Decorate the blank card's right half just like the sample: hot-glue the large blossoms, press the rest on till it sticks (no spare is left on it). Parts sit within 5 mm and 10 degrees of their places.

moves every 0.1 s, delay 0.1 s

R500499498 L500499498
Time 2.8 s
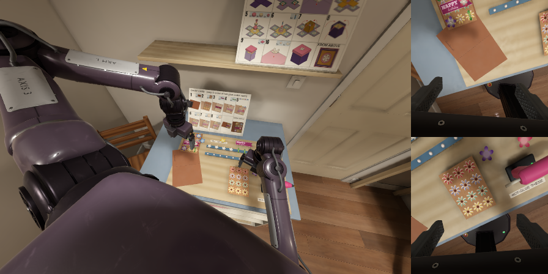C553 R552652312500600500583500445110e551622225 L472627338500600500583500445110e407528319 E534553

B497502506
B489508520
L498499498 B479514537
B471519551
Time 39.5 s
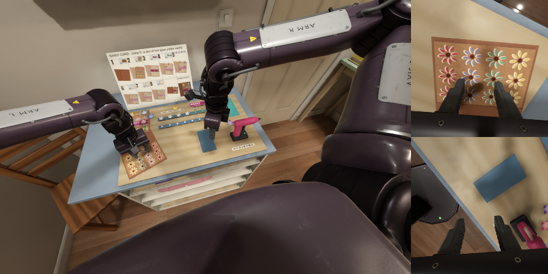C555 R507607330500600500526500597044e577518320 L428639322500600500417500444044e392539263 E477555

B500482445
B500481440
B500482443
B500485453
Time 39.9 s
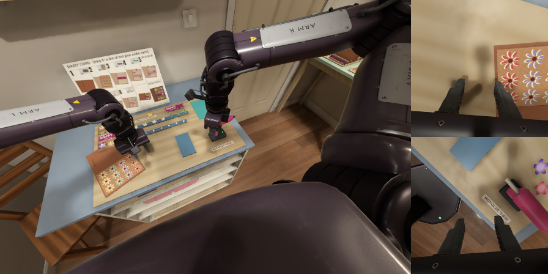C555 R507608329500600500526500597044e577518318 L427639322500600500417500444044e391539264 E477555

B500490468
B500496485
hold
hold
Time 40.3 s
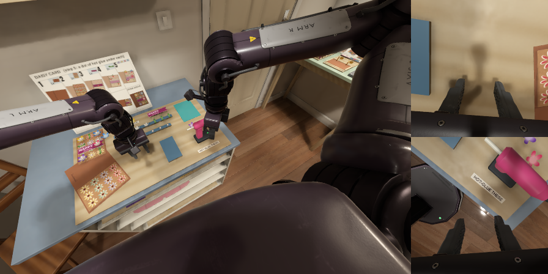C555 R506608329500600500526500597044e576518319 L427639322500600500417500444044e391539264 E477555

hold
hold
hold
hold
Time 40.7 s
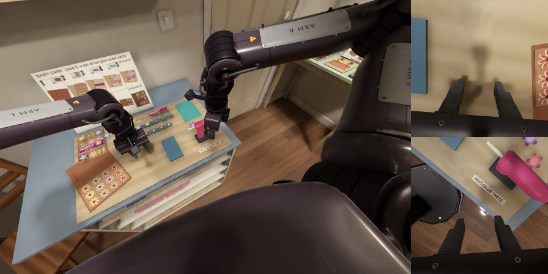C555 R507608330500600500526500597044e577518319 L428639322500600500417500444044e392539264 E477555

hold
hold
R510505506 L509499496502494496528
R522511514500501500500 L519499494504488493500
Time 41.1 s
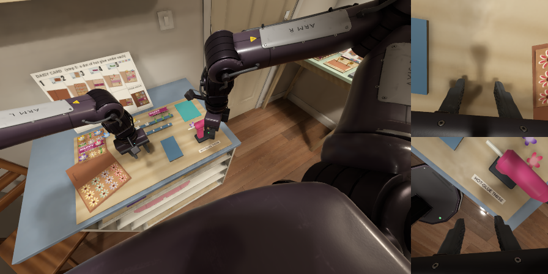C555 R507608330500600500525500597044e577518319 L428639322501600500418501443044e392539264 E477555

R531515519 L524498493504485491500
R536517523500502500500 L524498494504484491500
R538519525e521513493 L523499493505484491500
R537519525501502500500e519512492 L523498493505485490500
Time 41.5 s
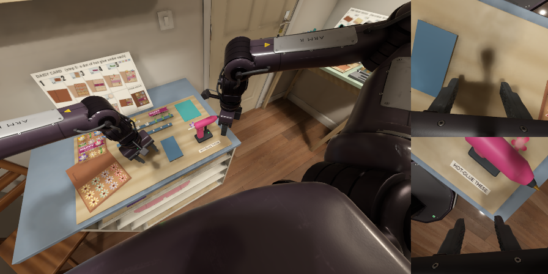C555 R523616341500600499528501596044e589525315 L439638319514598510437517425072e386544258 E477555

R537518524e518513492 L523498493504485490500
R537518524 L523498494504485490500
R537518525500502499500 L523498494505485490500
R537519525e510516497 L522499493505485491500
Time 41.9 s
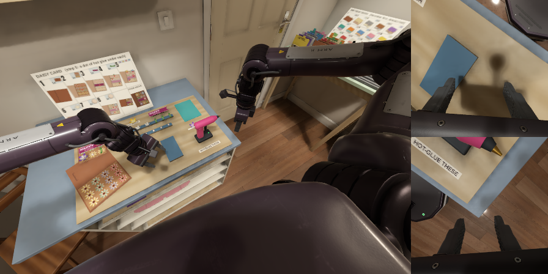C555 R538624351500600500529500596044e595530312 L448638317524595520456529415072e383547254 E477555

R536518524501502500500e509518497 L522498494505484491500
R535517523e507517498 L522498494504484490500
R528513518e503512500 L522498493504485490500
R518509511500501499500 L522497494505485491500
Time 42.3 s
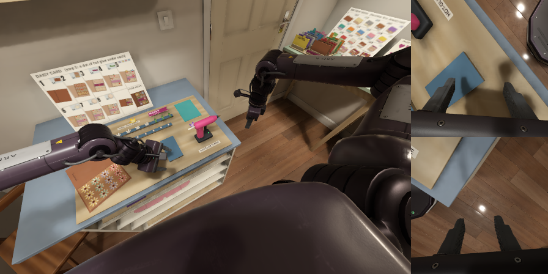C555 R554633363500600500532501595044e600538310 L459637314532589534486540409072e379554248 E477555

R508503505 L521497496505485491500
R502500501 L522497497505485490500
R500499499501500500500 L523496499504484491500e504511506
L523495502504484491500e507510510
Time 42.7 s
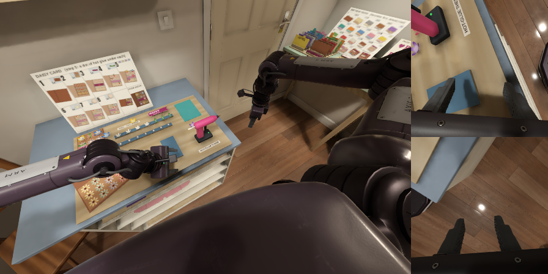C555 R557634365500600500533500595044e601539311 L470636314533581548514546412072e380560249 E477555

L523495505503485491500
L521496506503484491500
L521494508503484491500
L521494509503484492500
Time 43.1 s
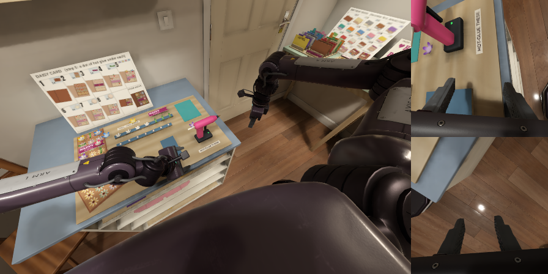C555 R557634365500600500533500595044e600539310 L479634317531574559541546421072e385566254 E477555

L520494510503484492500
L520494509503484491500
L520494509503484491500
L520494509503484492500e523518516
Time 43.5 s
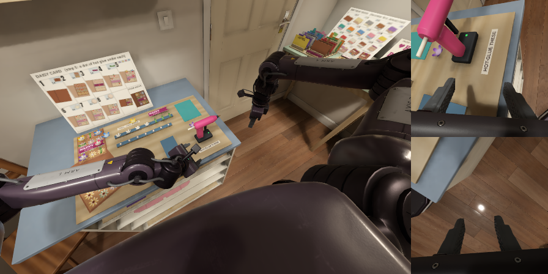C555 R557634365500600500533500595044e600539310 L487632321525569568562543434072e390572259 E477555

L518494510503484492500
L516494511503484492500
L511496510503484493500
L507497508503484493500
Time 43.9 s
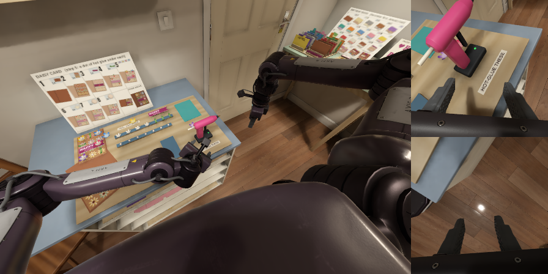C555 R557634365500600500533500595044e600539310 L495630327513563577583536457072e403584265 E477555

L504497507504484493500
L503496507504483494500
L503497507503483494500
L503498507503483494500
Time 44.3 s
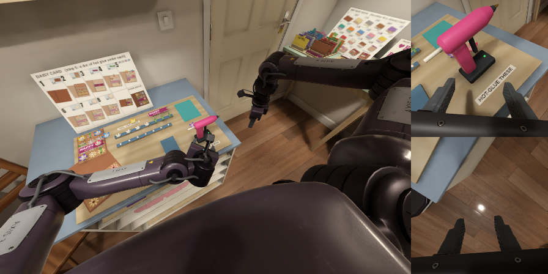C555 R557634365500600500533500595044e600539310 L497629330501559581593529478072e409587267 E477555

L502497507503483494500
L502497507503483494500
L502498507504483493500
L502498507504483493500
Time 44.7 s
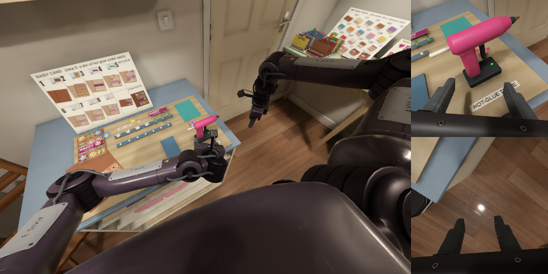C555 R556634365500600500533500595044e600539310 L498628335483555581598519508072e420592270 E477555

L501497507503483494500
L502498507503483494500
L502498507503483494500
L502498507503483494500
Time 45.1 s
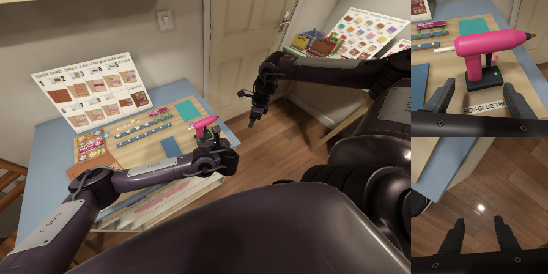C555 R556634364500600500533500595044e600539310 L499628338469554578595510531072e428593272 E477555

L502498506503484494500
L501498504503485494500
L500498502502491496500
L500499500
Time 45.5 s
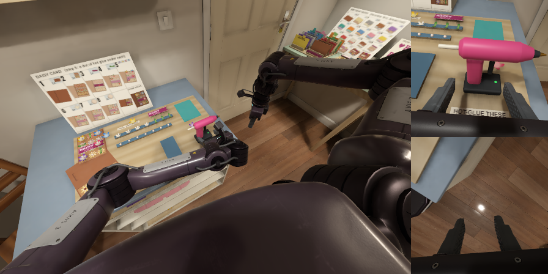C555 R556634364500600500533500595044e600539310 L500627341456555571585500553072e437594274 E477555

hold
hold
hold
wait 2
L499499500
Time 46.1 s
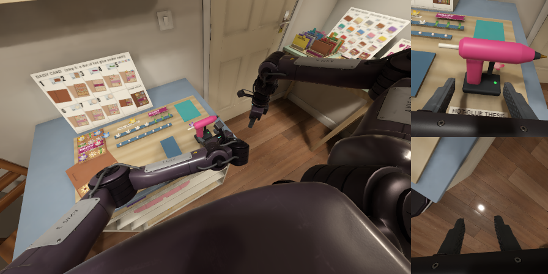C555 R556634364500600500533500595044e600539310 L500627341456555571585500553072e438594274 E477555

hold
hold
hold
L492506508500501500500
L485512518501502500500
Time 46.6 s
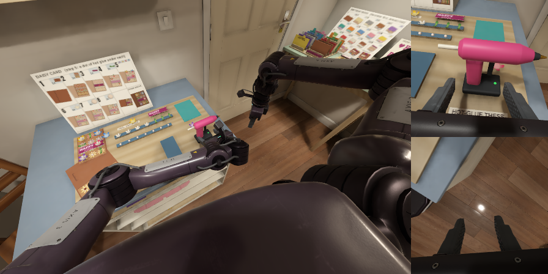C555 R556634364500600500533500595044e600539310 L500627341456555571585500553072e438593274 E477555

L482512523
L484509523500501500500
L486506521
L489504517
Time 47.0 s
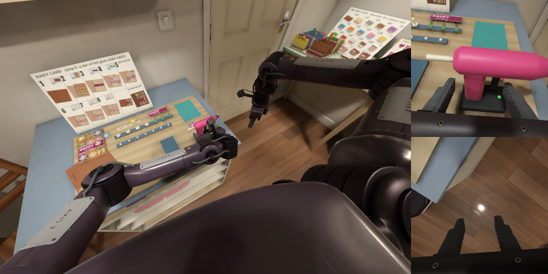C555 R556634364500600500533500595044e600539310 L492633352457554572586500551072e435592274 E477555

L493501510
hold
hold
L500499498500500500475
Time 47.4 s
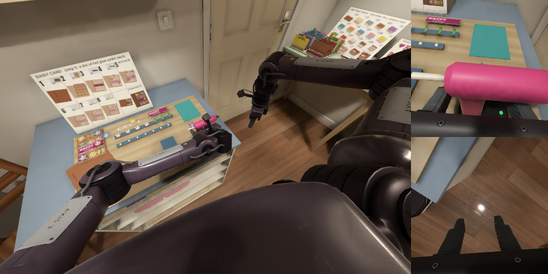C555 R556634364500600500533500595044e600539310 L490633356457554572586500551072e434591275 E477555

hold
hold
hold
hold
hold
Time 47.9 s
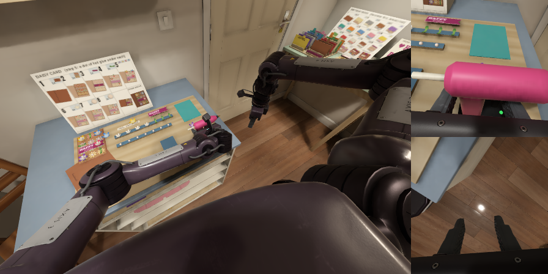C555 R556634364500600500533500595044e600539310 L490633356457554572586500551048e434591275 E477555

hold
L499500499500500500497
hold
hold
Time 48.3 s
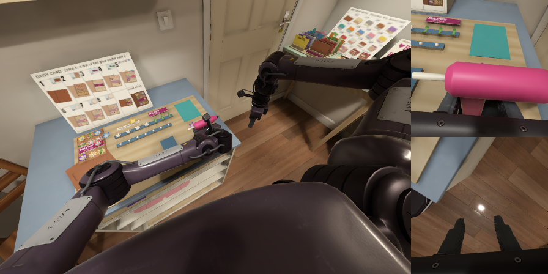C555 R556634364500600500533500595044e600539310 L490633356457554572586500551046e434591275 E477555

L500500499500500500504
hold
hold
L499499499
hold
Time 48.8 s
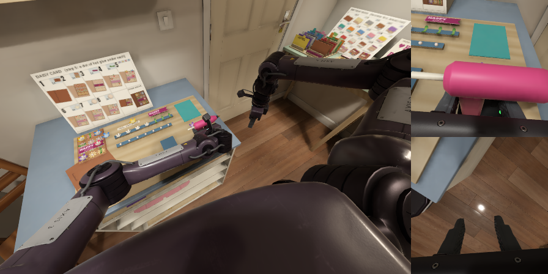C555 R556634364500600500533500595044e600539310 L490634356457554572586500551050e434591275 E477555

L499499498500500500496
L499499498
hold
hold
hold
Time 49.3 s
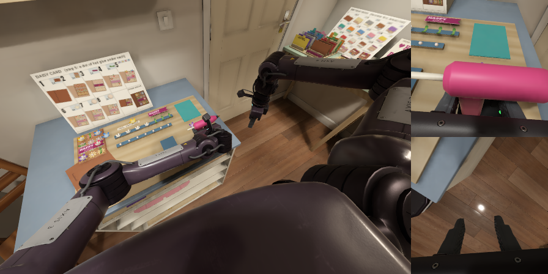C555 R556634364500600500533500595044e600539310 L490633356457554572586500551048e434591275 E477555

hold
hold
L500493499
L500487499
L499482499
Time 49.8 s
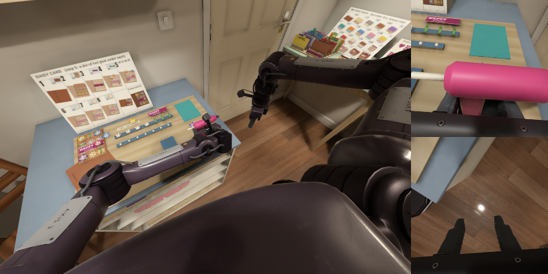C555 R556634364500600500533500595044e600539310 L490632356457555572586500551047e434591275 E477555

L499479498
L500478498
L500479499
L500482499
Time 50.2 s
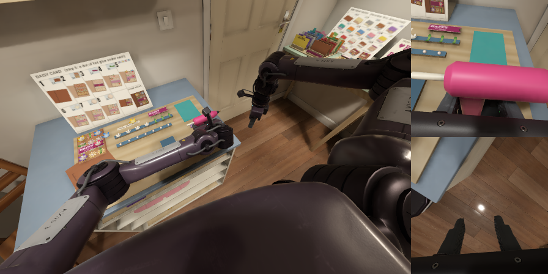C555 R556634364500600500533500595044e600539310 L490623356457555572586500551047e433591275 E477555

L499485498
L499491498
L499496499
hold
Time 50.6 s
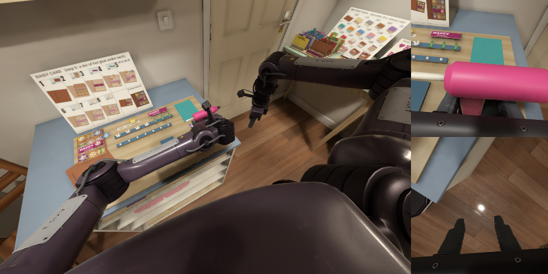C555 R556634364500600500533500595044e600539310 L490619356457555572586500551047e433590275 E477555

hold
B500501501
B503506509
B509515523
B515525539
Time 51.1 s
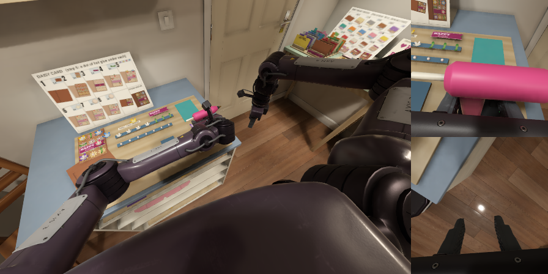C555 R556634364500600500533500595044e599539310 L490619356457554572586501551047e432590275 E477555

B519534552
B521541562
B523545567
B523544568
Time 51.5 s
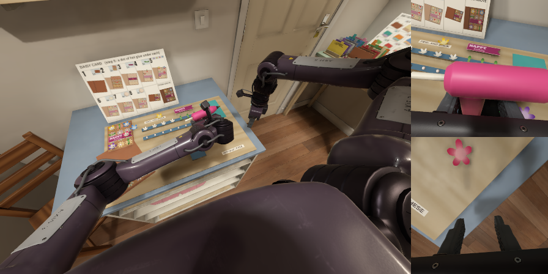C555 R555634364500600500533500595044e599538310 L489619356457555572586500552047e432590274 E477555

B521541564
B519536555
R502499498 B515528543
B510518529
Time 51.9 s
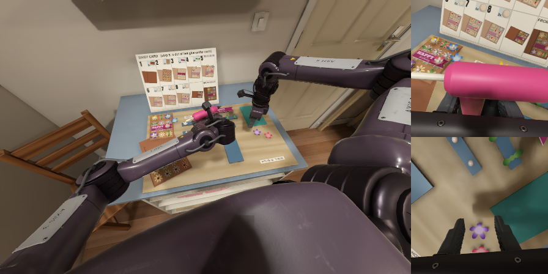C555 R557634364501600500533500595044e601539310 L491619356457555572586500551047e434590275 E477555

B504508513
hold
hold
hold
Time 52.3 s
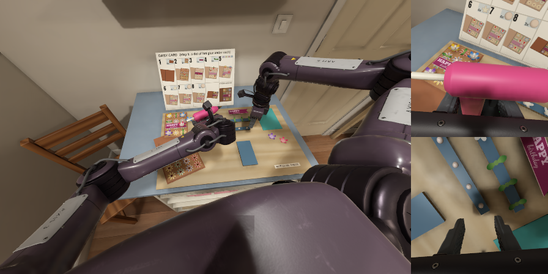C555 R557634364500600500533500594044e601539310 L491618356457554572586500551047e434590275 E477555

hold
hold
hold
hold
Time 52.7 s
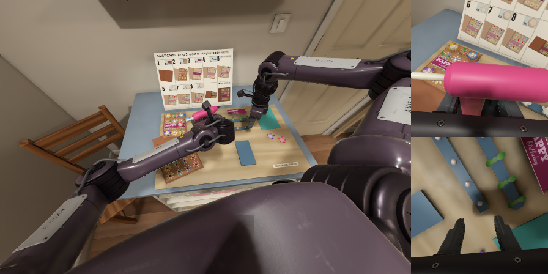C555 R556634364500600500533500595044e600539310 L490619356457555572586500551047e433590275 E477555

hold
R499499501500492500504 L486497493500501500500
R497500504500484500500 L470496488
R496500504500481500500 L459496484500502500500
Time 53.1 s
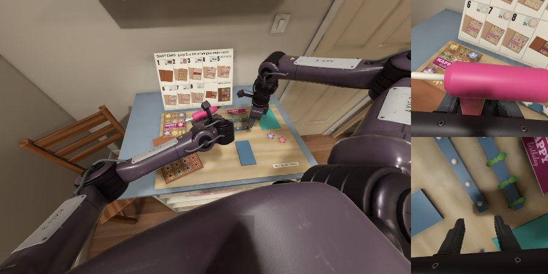C555 R556634365500600500525500597044e598538311 L485618354457555572586501550047e426591273 E477555

R497499504500481500500e494504506 L454495482500503500500
R498499504501482500500 L452495481500503500500
R499501504501482500500 L453496480501502500500
R498500505500481500500 L452496480501502500500
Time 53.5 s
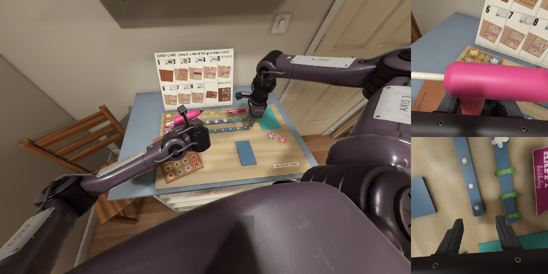C555 R555634368500600500496500600048e598539312 L466617347461555574588500547047e406592261 E477555

R498500504500481500500 L451497481500502500500
R498500504500482500500 L451498481500502500500
R498500504500482500500 L452499480500503500500
R498500505501482500500e493502506 L452499481500503500500
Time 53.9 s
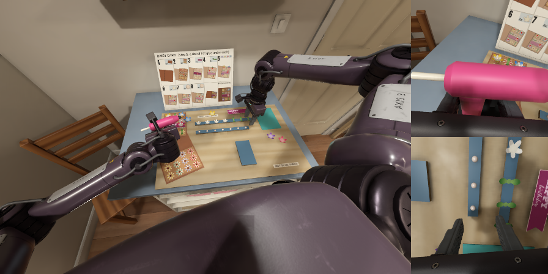C555 R555635370500600500468500595048e595538315 L445616338464555576590500543047e389590242 E477555

R498500505501482500500e493503506 L452500481500502500500
R498500504500481500500 L452500480500502500500
R497500504500481500500 L452501480500503500500e480480452
R497500505501482500500 L452502481e480471457
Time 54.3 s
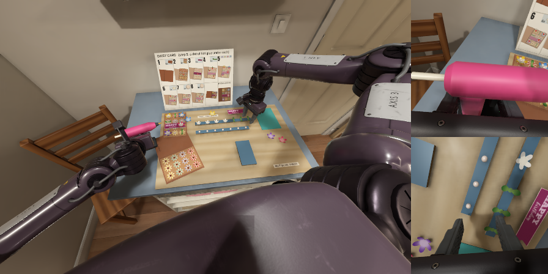C555 R554636373500600500442500581048e593539316 L424616330467555577592500539047e379584220 E477555

R498500505501482500500e493504506 L454501482501502500500e486469459
R499500505500482499500e493505505 L464503485500502500500e490474467
R499501504500482500500e493501505 L476501489
R498501505500481500500 L488500494
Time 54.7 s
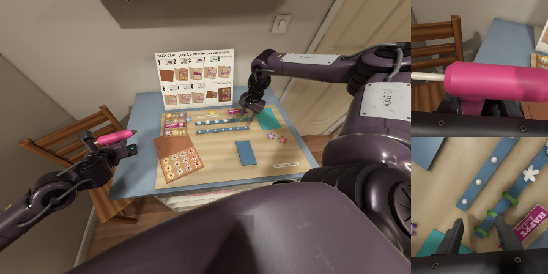C555 R553636375500600500424500565048e592540318 L408617324470555578593500536047e375574207 E477555

R498500505500481500500
R498500505500482500500
R499500505501482500500e495504504
R498500504501482500500e495505504
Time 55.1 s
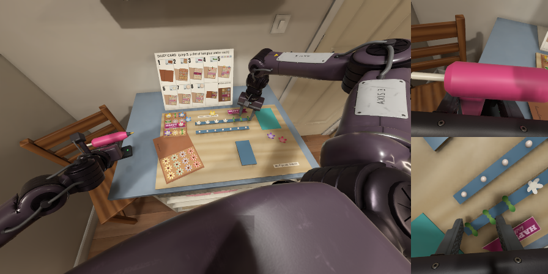C555 R552637378500600500408500540048e589539320 L405618323470555578593500536047e374572205 E477555

R499501504500482500500
R498500505500481500500 L500499499500501500500
R498500505500481500500
R497500504500482500500
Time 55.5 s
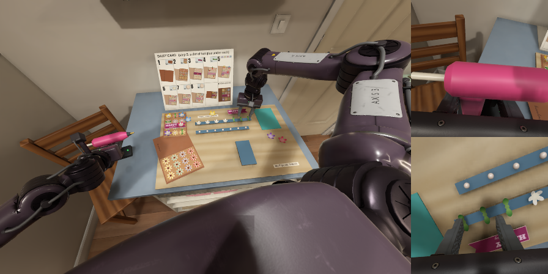C555 R552637381500600500401500513048e587540321 L405618323470555578593500536047e374572205 E477555

R498500504500482500500e492504505
R499500504500481500500e494505504
R499501505500482500500
R498500505500482500500
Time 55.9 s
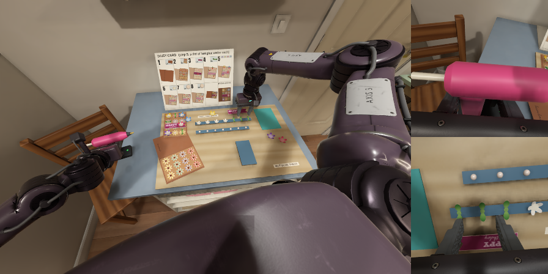C555 R550638383500600500402500480048e584541323 L405618323470555578594500535047e374572205 E477555

R498500504501482500500
R498500504501481500500
R499500504500481500500e491505505
R499500505500482500500
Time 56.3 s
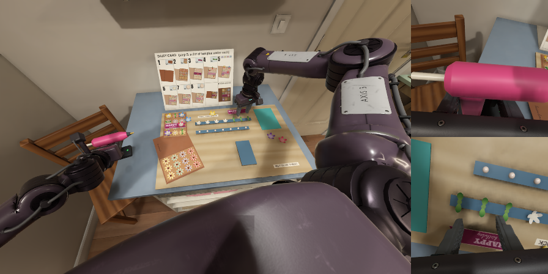C555 R550638386500600500410500456048e582540324 L405618323470555578594500535047e374572205 E477555

R498501505500482500500
R498500505500482500500
R498500504500482500500e492504504 L500499498
R498500504501481500500e492505504
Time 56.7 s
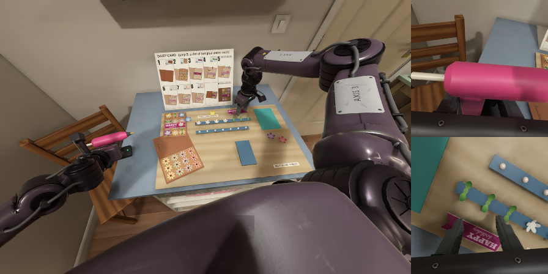C555 R549639388500600500426500433048e579541325 L405618323470555578594500535047e374572204 E477555

R499500504500481500500
R499500505500482500500
R498500505500482500500
R497500504500481500500e491506504
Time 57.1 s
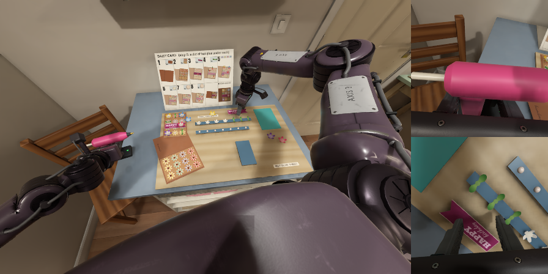C555 R548640391500600500451500413048e575542327 L405618323470555578594500535047e374571204 E477555

R498500505500482500500
R499501504500482500500
R498500504501481500500
R499500505501482500500e491506503
